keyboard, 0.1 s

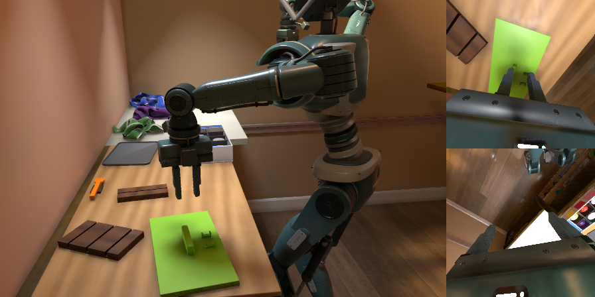R 259 172 1629, 0 100 0, -57 0 -82, 110. L -88 368 795, 0 100 1, 96 0 29, 30. Base. Camera 1332, -1 32 95, 100 2 0

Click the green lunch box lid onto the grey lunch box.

L> f5 s17 e1
